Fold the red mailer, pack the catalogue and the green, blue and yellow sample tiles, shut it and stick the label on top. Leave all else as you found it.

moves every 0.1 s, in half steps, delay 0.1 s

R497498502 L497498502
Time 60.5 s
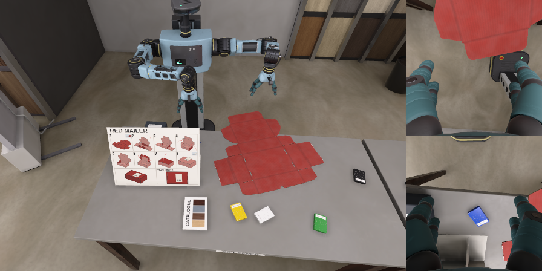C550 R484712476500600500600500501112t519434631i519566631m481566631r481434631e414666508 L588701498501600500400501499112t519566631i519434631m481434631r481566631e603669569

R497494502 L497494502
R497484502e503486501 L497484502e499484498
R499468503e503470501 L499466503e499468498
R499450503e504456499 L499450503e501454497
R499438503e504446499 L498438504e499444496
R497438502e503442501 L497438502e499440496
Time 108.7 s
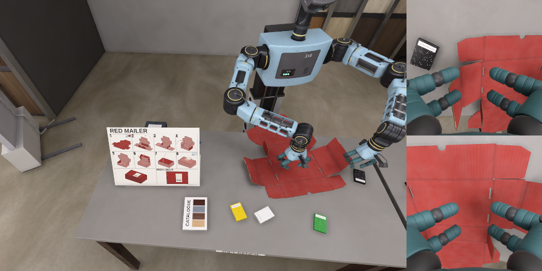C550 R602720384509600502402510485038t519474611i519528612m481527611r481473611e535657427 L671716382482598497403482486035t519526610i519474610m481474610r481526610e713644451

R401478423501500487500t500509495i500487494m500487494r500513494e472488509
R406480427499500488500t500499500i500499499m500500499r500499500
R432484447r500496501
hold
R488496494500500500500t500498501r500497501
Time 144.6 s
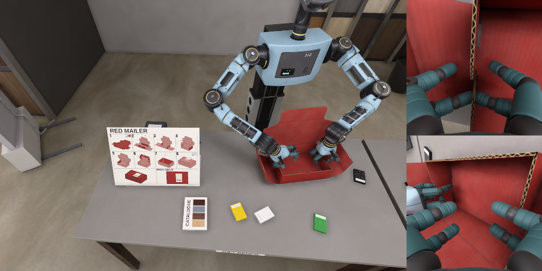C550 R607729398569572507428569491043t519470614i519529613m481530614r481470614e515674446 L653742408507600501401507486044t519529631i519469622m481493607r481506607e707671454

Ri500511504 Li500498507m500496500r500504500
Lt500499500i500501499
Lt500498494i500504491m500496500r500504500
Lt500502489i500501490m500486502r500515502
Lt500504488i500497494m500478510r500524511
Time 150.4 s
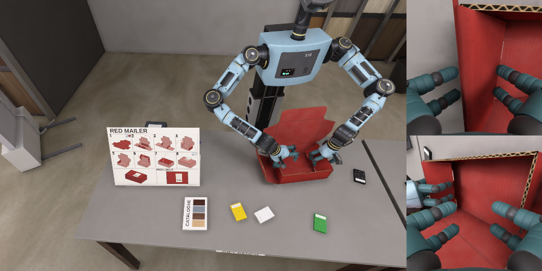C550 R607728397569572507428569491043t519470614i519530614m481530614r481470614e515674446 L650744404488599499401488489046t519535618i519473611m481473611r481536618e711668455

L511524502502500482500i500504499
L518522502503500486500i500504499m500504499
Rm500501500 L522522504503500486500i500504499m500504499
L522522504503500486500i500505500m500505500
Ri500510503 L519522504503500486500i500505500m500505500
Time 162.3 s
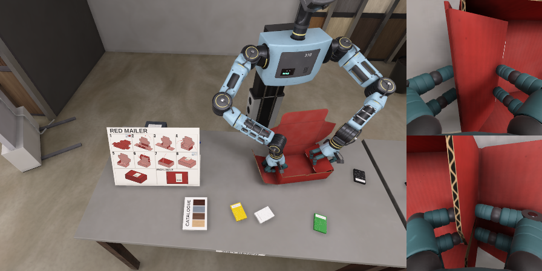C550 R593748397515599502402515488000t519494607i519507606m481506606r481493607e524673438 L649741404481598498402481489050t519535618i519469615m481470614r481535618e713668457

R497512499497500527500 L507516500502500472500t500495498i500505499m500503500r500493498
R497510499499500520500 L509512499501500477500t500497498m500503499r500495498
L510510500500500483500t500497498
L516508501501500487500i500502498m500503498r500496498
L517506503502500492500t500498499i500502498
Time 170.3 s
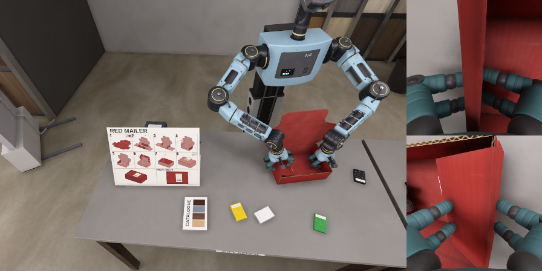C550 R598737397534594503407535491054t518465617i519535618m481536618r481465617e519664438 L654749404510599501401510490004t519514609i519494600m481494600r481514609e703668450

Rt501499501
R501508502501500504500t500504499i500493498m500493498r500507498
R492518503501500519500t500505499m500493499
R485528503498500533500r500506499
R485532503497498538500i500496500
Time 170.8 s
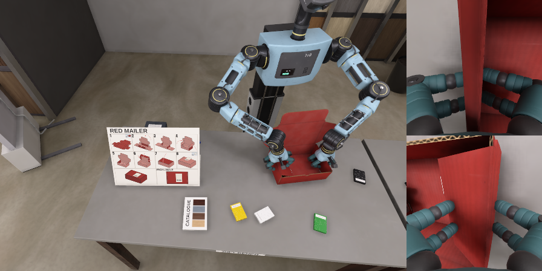C550 R597739397529596503405529490048t519468617i519532617m481532617r481469616e520664437 L654749404510599501401510490004t519514609i519494600m481494600r481514609e703668450

R488528504497498538500t500503498i500497499m500496499r500504499e541494472
R491520501498500533500i500497499m500497498e541496474
R491516501498500528500t500502498r500502499
R491512501498500521500i500497498m500498498r500503498
R491510501497500517500t500502498
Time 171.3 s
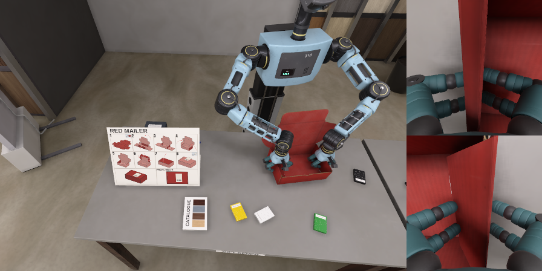C550 R594744397505600501401505490039t519472615i519527616m481527615r481473615e527664432 L654749404510599501401510490004t519514609i519494600m481494600r481514609e703668450

R486506500498500511500i500498498m500498498r500502498
R483504500498500508500r500502498
R486504500499500506500t500502499i500498498m500498498r500503498
R488504501499500506500
R493504500499500506500r500505498
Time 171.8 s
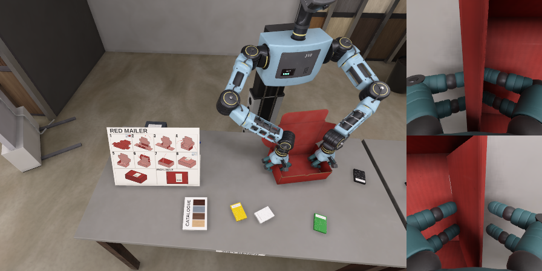C550 R592745397498600500401498490037t519472613i519525613m481524613r481472613e529664431 L653749404510600501401510490004t519514609i519494600m481494600r481514609e703668450

R493504500500500507500t500503498
R496504501500500507500
R496504501
R496504501499500506500
R496504501499500506500
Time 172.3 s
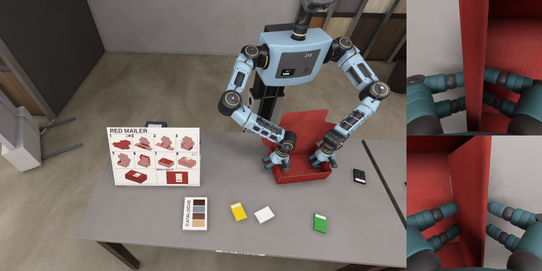C550 R592745397494600500401494490035t519473612i519524612m481524612r481473612e531664430 L653749404510600501401510490004t519514609i519494600m481494600r481514609e703668450

R496506501
R496508501
R494510502
R494510502
R496512501
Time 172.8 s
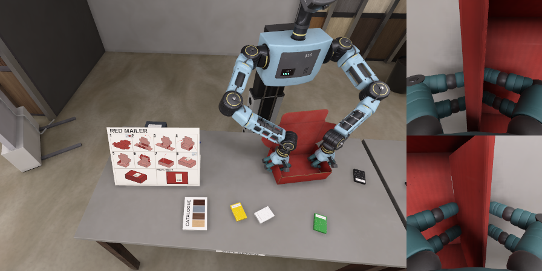C550 R591746397491600499401491490033t519474611i519524612m481524612r481475611e532664430 L653749404510599501401510490004t519514609i519494600m481494600r481514609e703668450

R496512501
R496514501t500500501r500501501
R496514501
R496516501
R497514502t500501500i500499499m500499499r500502500
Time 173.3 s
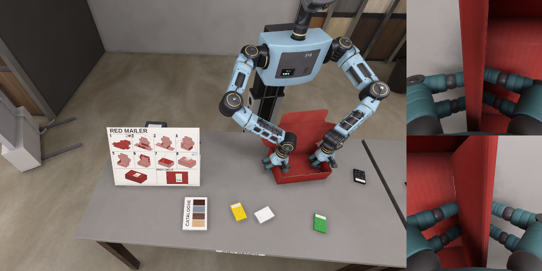C550 R591748397492600499401491490034t519474612i519524612m481524612r481475611e533665430 L653749404510600501401510490004t519514609i519494600m481494600r481514609e703668450

Rt500503498i500496497m500496497r500504499
Rt500504498r500505498
Rt500506496i500494495m500494495r500507496
Rt500506496i500494495m500494495r500508496
Rt500508496i500493495m500493495r500510496
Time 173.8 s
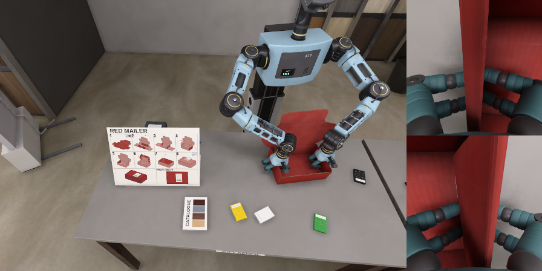C550 R592749397491600499401491490026t519477610i519519608m481519608r481478609e533666430 L653749404510600501401510490004t519514609i519494600m481494600r481514609e703668450

Ri500494497m500494497
Rt500507497i500495498m500495498r500509496
Rt500507497i500495498m500495498r500510496
Ri500495498m500495498
Ri500495497m500494497
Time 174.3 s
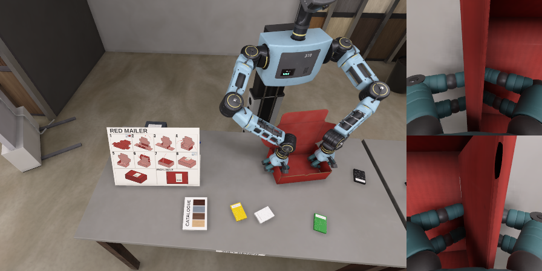C550 R591750397491600499401491490015t519482608i519513605m481513605r481482608e533666430 L653749404510599501401510490004t519514609i519494600m481494600r481514609e703668450

Ri500495496m500494496r500509495
Rt500505497i500494496m500494496r500510495
Ri500494496
Rt500506497m500493495
Ri500493495r500510494
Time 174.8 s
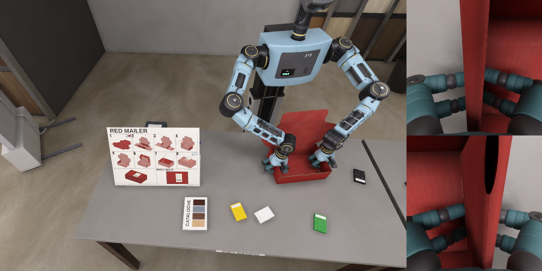C550 R591750397491600499401491490012t519483608i519512604m481512604r481484609e533666430 L653749404510599501401510490004t519514609i519494600m481494600r481514609e703668450

Ri500493494m500493494r500511494
Rt500506497i500493494m500492494
Ri500492493m500492493r500511493
R500498500m500491493r500511493
Ri500491493m500491492r500511493
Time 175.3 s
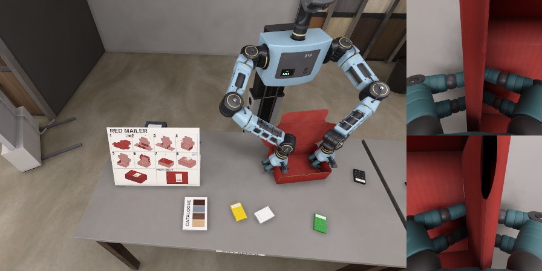C550 R591750397491600499401491490010t519485608i519511604m481511604r481485609e533666430 L653749404510599501401510490004t519514609i519494600m481494600r481514609e703668450

Rt500506496i500491492r500512492
Rm500491491
Ri500491491m500490491
Rr500512492
Rt500506496i500490490m500490490r500512491
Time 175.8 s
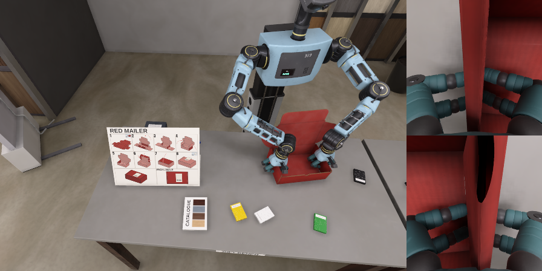C550 R591750397490600499401490490008t519486608i519510603m481510603r481486609e533666430 L653749404510599501401510490004t519514609i519494600m481494600r481514609e703668450

R501500502m500489489r500513491
Ri500489489r500513490
Rt500506496m500489488
Ri500489488m500488488r500513490
hold
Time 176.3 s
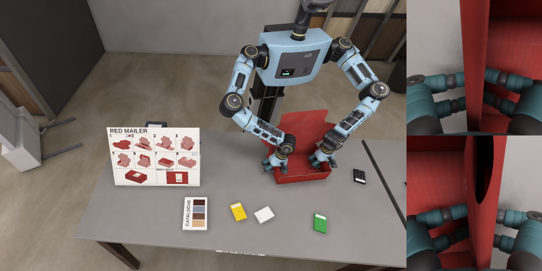C550 R590750397490600499401490490006t519487607i519509603m481509603r481488609e533666430 L653749404510599501401510490004t519514609i519494600m481494600r481514609e703668450

Rt500505497
hold
Rm500489487
Ri500489488
R504496502
R505496504
Rt500505497i500489487r500512491
hold
R504496502
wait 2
R504502502500500500500t500502499i500491489m500491489r500509494 L501514502501500494500t500497499i500507487m500507487r500491497
R504508502t500500501i500493491m500492491r500506496 L500520500500500493500t500498500i500506491m500506491r500493498
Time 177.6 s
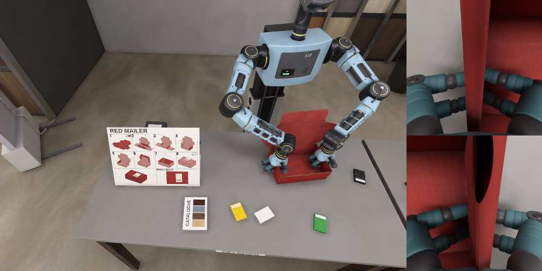C550 R591750397490600499401490490006t519487608i519509603m481509602r481488609e533666430 L654749404510599501401510490004t519514609i519494600m481494600r481514609e703668451

R504512502i500494492m500493492r500504497 L500526500t500499500i500504493m500504493r500495498
R504516502500498500500t500499500i500494493m500494493r500503498 L501528502t500496495i500499502m500499502r500491491
Ri500495494m500494493r500502499 L501528502i500499503m500499503r500493493
Rm500495494 Lt500498497r500494495
Rt500503496i500499502m500499502r500506493 Lr500497499
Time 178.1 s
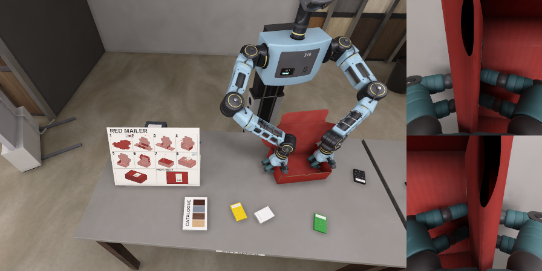C550 R591750397490599499401490490008t519486609i519510602m481510602r481487609e534667430 L653750403512599500401512490006t519513606i519491602m481491602r481511604e701669450

Lt500500499i500501501
Ri500499501r500505494 Lm500501500r500498500
Rt500501498
Rt500500499m500498500r500503496
hold
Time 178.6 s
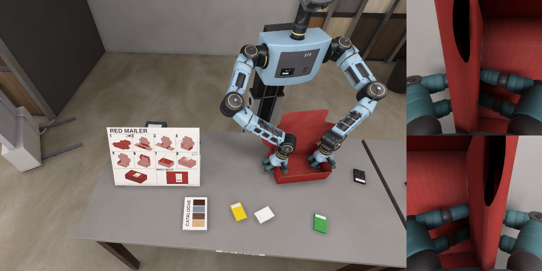C550 R591750397490599498401490490008t519487606i519511604m481512604r481488606e534667430 L653750403513599501401512490007t519513606i519490604m481490604r481511604e701669450

Rr500503497 Li500501500
hold
Ri500499500m500499500r500502498 Lm500501500r500499500
Rt500501500r500501500 Lt500500499i500501500m500501500
Lt500499500i500501500m500501500r500499500
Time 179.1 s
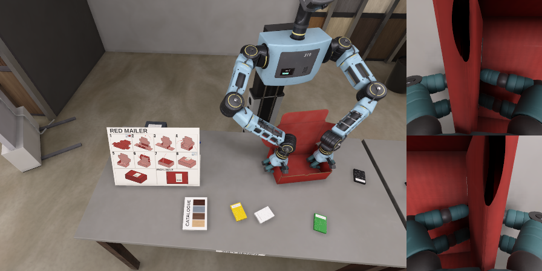C550 R591750397490599498401490490009t519487606i519512604m481512604r481488606e534667430 L653750403513599501401513490007t519513606i519490604m481490604r481512604e700669450

Ri500499500m500499500r500501500 Lt500499500i500501500m500501500r500499500
Li500501500m500501500
R503516501501500497500 L501518502502500506500i500501500m500501500
R504518502501500494500 L498520501501500512500i500501500m500501500r500499500
R504520502r500501499 L497524499t500501500i500501500m500501500
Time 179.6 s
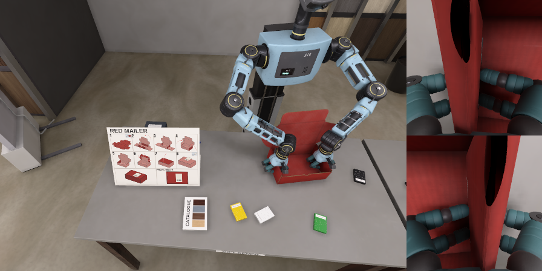C550 R591750397491600498401491489009t519487606i519512604m481512604r481487607e534667430 L653751403511599501401511490007t519513606i519490604m481490604r481512603e701669450

R503524501 L498526501i500501500m500501500
R501524502r500501499 Lt500499500
R501524502i500497499m500497499 Lt500499500
Rm500496499r500501499
Ri500496499
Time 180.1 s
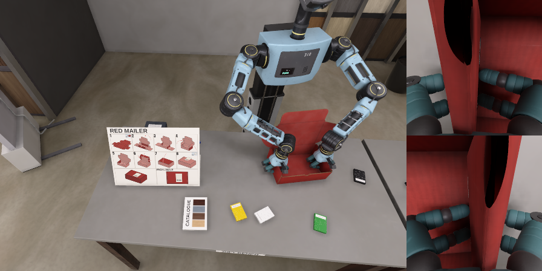C550 R592751397492600498401492490009t519487606i519513604m481513604r481488606e534667430 L652751403509600501401509490008t519513606i519489604m481489604r481511603e701670450

Rr500502499 Li500503499m500503499
Ri500495499m500495499
hold
R501524502502500499500t500498500i500496499m500496499r500500499 Lt500501500i500502499r500501501
Rt500492501i500505502m500504502r500491501 L500526500t500508501i500492502m500493502r500510503
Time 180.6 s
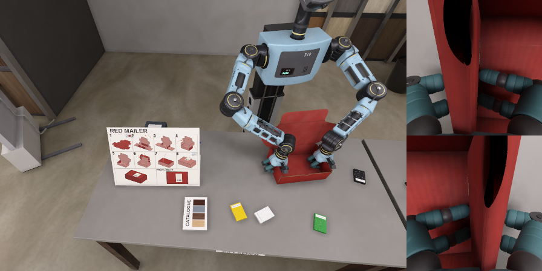C550 R592751397492600498401492490009t519487606i519512604m481513604r481488606e534667430 L652751403509600501401509490008t519513606i519489604m481489604r481511603e701670450

Rt500491502i500508504m500508503r500488502 L500528500t500509502i500489504m500489504r500513505
R501526502t500493502i500510505m500510504r500487502 L503528501t500508502i500487504m500487505r500510504
Ri500509504m500509504r500490502 Li500492503m500491504
R494502499501500497500t500498501i500505502m500505502r500496502 L506510501499500503500t500502501i500497502m500497502
R493478500503502493500t500497502i500502501m500502501r500497503e478482503 L506486501500500507500i500500501r500500501
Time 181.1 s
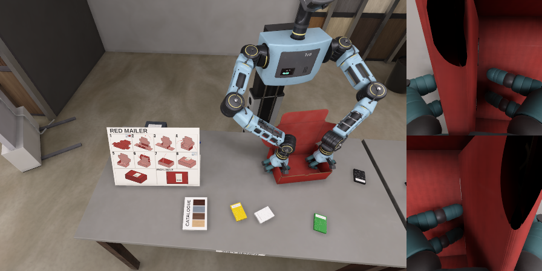C550 R592752397492600498401492489027t519479607i519523609m481523609r481477607e535668430 L652751403508600500401508490030t519522608i519477608m481476609r481523608e701670450

R492448498503502491500t500497502 L506454498500500510500r500500501
R493416500502502489500i500499500r500500501 L504420499500500510500
R496396505500500490500m500499500r500502500 L501396504500500510500
R498390508502500492500i500498499m500498499 L500390507498500508500e533452502
R499400506503500486500t500504498i500494497m500494497r500505498 L501400504499500516500
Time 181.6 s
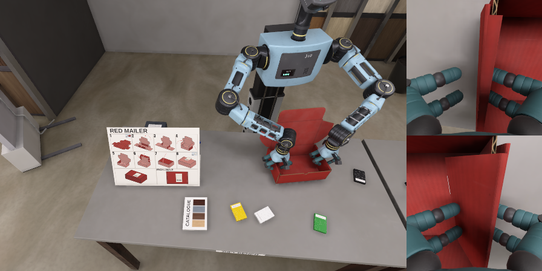C550 R592738397498600499401498490032t519475610i519524610m481524609r481476609e528662431 L652739403502600500401502490030t519523609i519477609m481477609r481523609e707666452

R498418501503500476500t500506496i500491494m500491495r500508495 L501416502498500526500
R499436498503500466500t500501500i500501500m500501501r500499500 L503434501499500534500
R498448501504500461500t500498501i500504502m500504502r500497501 L503448501497500538500
R499462503505500468500 L501462502497500534500
R498478504504500481500
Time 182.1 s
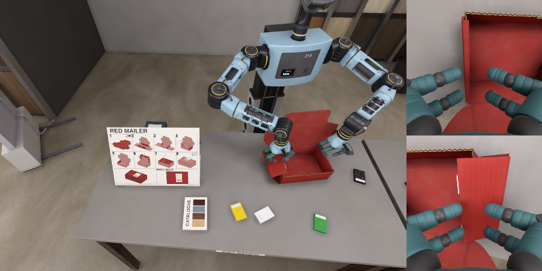C550 R592722397518598502402518490027t519478609i519521608m481521608r481478608e519657436 L652723403482598498402482490030t519523609i519477609m481477609r481523609e716660456

L501492502
R500500500501500497500
hold
hold
hold
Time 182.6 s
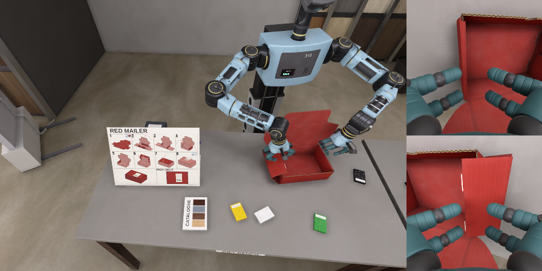C550 R592720397524597503404524490029t519477609i519523609m481523609r481477609e516657438 L652721403476597497404476490030t519523609i519477609m481477609r481523609e720661459

hold
R498502504 L501500504
L502500506
R498502504
hold
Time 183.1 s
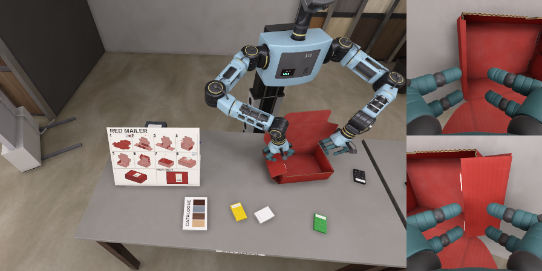C550 R592721397524597503404524490029t519477609i519523609m481523609r481477609e515657438 L652721403476597497404476490030t519523609i519477609m481477609r481523609e720661459

hold
L499498503
hold
R498498501t500495503i500505503m500505503r500495503 L499502503501500497500
R491494501500500493500t500488509i500512509m500512509r500488509 L501510502502500492500
R484490501501502487500 L504518502501502484500
R478488503502502482500 L504524502502502482500
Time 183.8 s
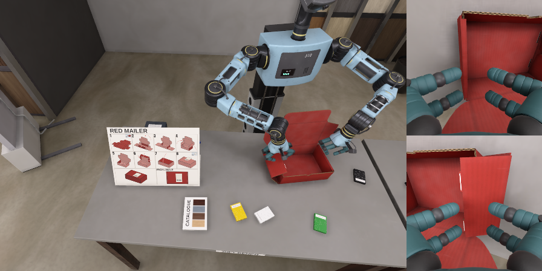C550 R591721397525597503404525490039t519472613i519527612m481527612r481473612e515657439 L652721403477597498403477490030t519523609i519477609m481477609r481523609e719661459

R474486501502502482500i500504502m500504502 L504526502501502480500
R474486501502500482500 L504526502501500477500
R477488501501500480500 L504528502501500477500
R477494501501500477500 L504534502501500477500
R477502501502500472500 L504544502501502480500
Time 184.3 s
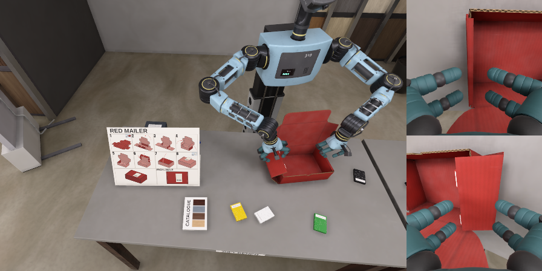C550 R586718397537593504408538491053t519465618i519535618m481535618r481465618e508656445 L653727403492600499401492491030t519523609i519477609m481477609r481523609e715661455

R475520503506500459500 L504562502501500484500e471516486
R477536501507500447500e476518536 L502576503499500488500e472522490
R478550500506500438500 L502584503500500490500
R482558498503502434500 L502582503499500491500
R487562499503502434500 L501572502500500493500
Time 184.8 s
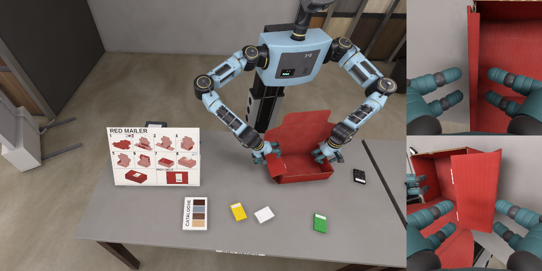C550 R582722397564577508424564493054t519465618i519535618m481535618r481465618e503659452 L654740404503600501400503491030t519523609i519477609m481477609r481523609e708665452

R500558500503502437500 L501558502499500496500
R521536502503502447500 L503538501
R542512505502502467500 L502524503499500498500
R559494508499502498500
R567492510497500527500
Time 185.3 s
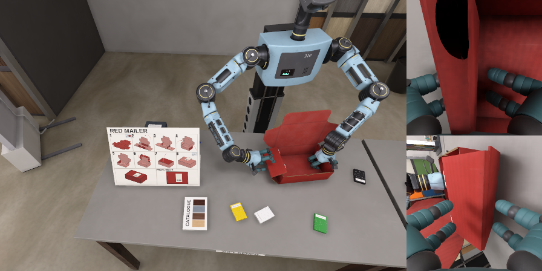C550 R584731397589544509456590496054t519465618i519535618m481535618r481465618e507670453 L654751403507600501401507491030t519523609i519477609m481477609r481523609e704670452

R565498506495500545500
R555506506495500552500
R544512504494500555500
R534516503494500555500
R526516502494500555500
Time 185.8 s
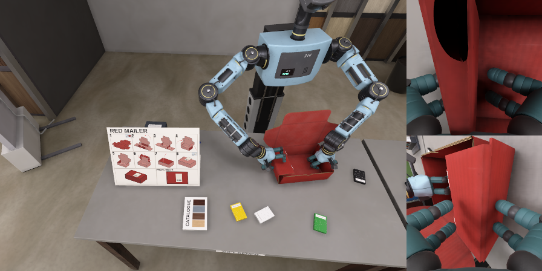C550 R595733398574567507433574494054t519465618i519535618m481535618r481465618e509666448 L654751403507600501401507491030t519523609i519477609m481477609r481523609e704670452

R518516502495500557500
R516516501495500557500
R514516503495500552500
R510510500496500537500
hold
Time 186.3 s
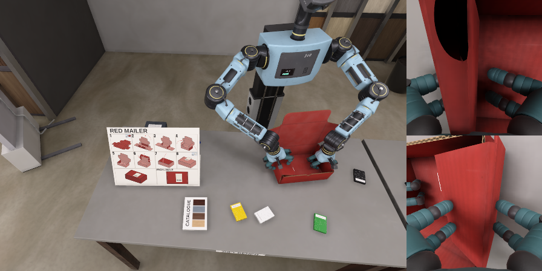C550 R598737398542591504410542491054t519465618i519535618m481535618r481465618e517661438 L654751403507600501401507491030t519523609i519477609m481477609r481523609e704670452

hold
hold
hold
hold
hold
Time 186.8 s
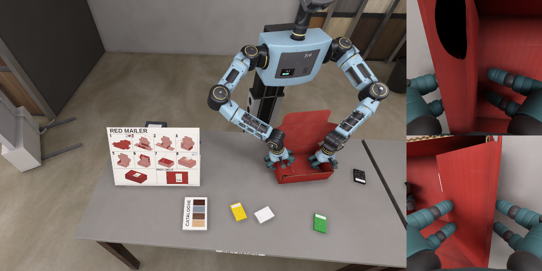C550 R599737398534594504407535491054t519465618i519535618m481535618r481465618e519661436 L654751403507600500401507491030t519523609i519477609m481477609r481523609e704670452

hold
R504500499
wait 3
R498514501499500516500t500507495r500507495
R493526500497500531500
R493530500497500541500t500499500r500506495
R493526500496500539500r500502499
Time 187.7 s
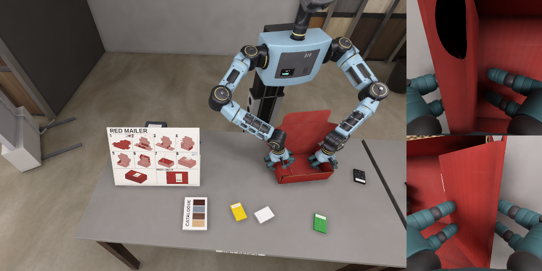C550 R598739398528596503405528491049t519470614i519535618m481535618r481469614e522661434 L654751403507600500401507491030t519523609i519477609m481477609r481523609e704670452

R493522500497500534500t500504498i500493498m500493498r500504499
R492518498496500529500r500504500
R493512500499500523500t500506497
R490510500498500518500t500503498i500496498m500496498r500504498
R486506500t500502498i500497498m500497498
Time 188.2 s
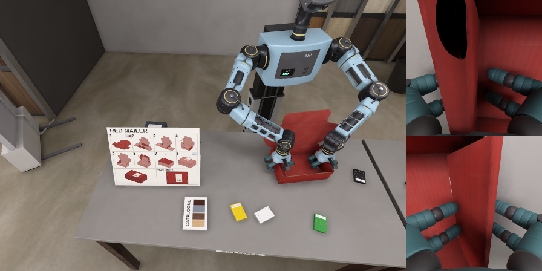C550 R596744398505600501401505490040t519473613i519529616m481529616r481474613e530661430 L654751403507600500401507491030t519523609i519477609m481477609r481523609e704670452

R483504500498500508500i500497498m500497498r500503498
R486502500499500506500t500502498i500496497m500496497r500503498
R493502500500500507500i500496497m500496497
R498502501499500506500t500502499i500496497m500496497r500504498
R500502500499500506500t500503499i500496497m500496497r500505497
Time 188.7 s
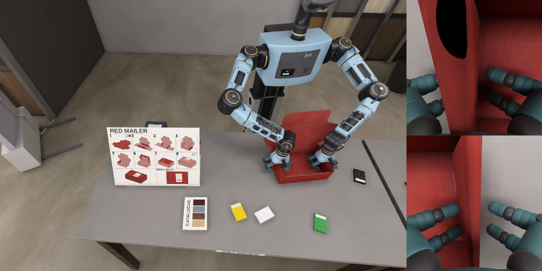C550 R593745397498600500400498491033t519475610i519525613m481525613r481476611e531661429 L654751403507600500401507491030t519523609i519477609m481477609r481523609e704670452

R498502501499500506500t500504497i500495496m500495496r500506495
R498502501500500507500t500508497i500493494m500493494r500510495
R500502500500500507500t500507497i500494495m500494495
R500502500499500506500t500506498i500495496m500495496r500508497
R500504500t500505499i500495498m500495498r500508497
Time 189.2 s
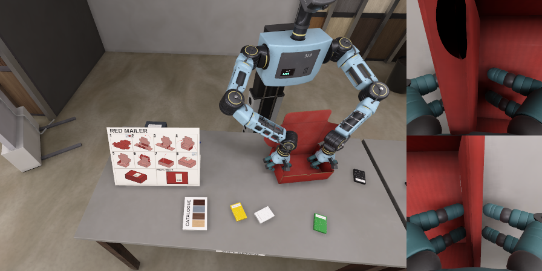C550 R593746397493600500401493491019t519482607i519517606m481517606r481483608e533661429 L654751403507600500401507491030t519523609i519477609m481477609r481523609e704670452

R498504501t500505499i500495499m500495499r500507497
R498506501t500505499i500495499m500495499r500507497
Rt500505499i500495499m500495499r500508497
R498504501500500500500t500505499i500495498m500494498r500508497
Rt500505498i500494497m500494497r500509496
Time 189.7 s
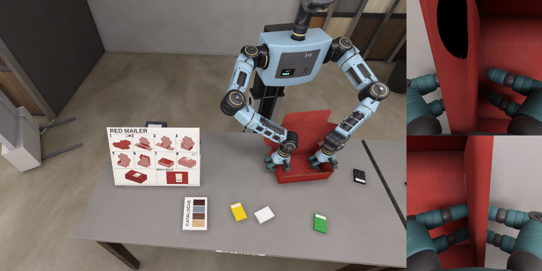C550 R593747397492600499401491491008t519487607i519511605m481512605r481488607e534662428 L654751403507600500401507491030t519523609i519477609m481477609r481523609e704670452

Rt500505498i500494496m500493496
Rm500493495
Rt500505497i500493495r500508495
Rm500492494r500509495
Rt500505497i500492494 L504500502499500503500
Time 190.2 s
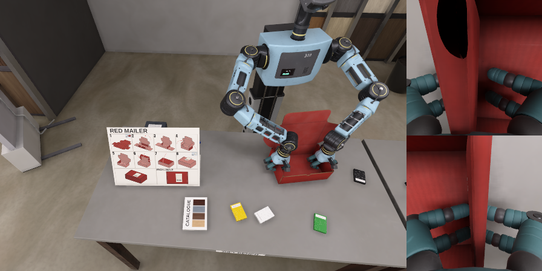C550 R593747397491600499401491491005t519489607i519510605m481510605r481489607e534662428 L654751403508600500401508491030t519523609i519477609m481477609r481523609e704670452

R503502501m500491493r500509494 L504482502499500506500
R503504501t500506497i500492493r500510494 L504456502498500508500
R504506502i500491493m500491492 L502426503500500510500e531466503
R502510503i500491492m500490491 L501404502500500510500
R502512503t500506496r500511493 L499394503
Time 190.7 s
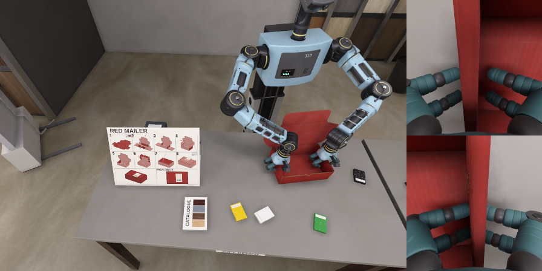C550 R593747397492600499401492491003t519489607i519509604m481510604r481490607e534662428 L654745403504600500401504491030t519523609i519477609m481477609r481523609e707668452

R502514503i500490491m500489490 L501400502501500512500
L501414502499500523500
R502514503t500506497i500489491m500489490r500511494 L503432501499500534500
L503446501498500540500
Rt500507497i500488490m500488489r500512494 L504460499498500536500
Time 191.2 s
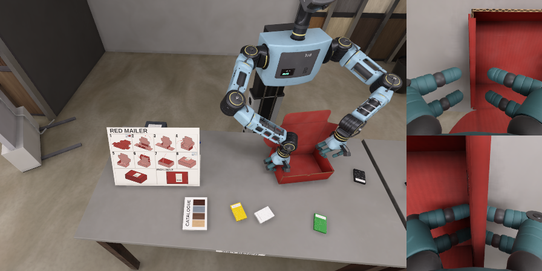C550 R593748397492600499401492491003t519490607i519509603m481510603r481490607e535662428 L654726404492600499401491491030t519523609i519477609m481477609r481523609e715661455

Rt500509492i500489493m500489493r500515487
L502490499500500510500
Rt500509492i500488492m500488492r500515486
hold
hold
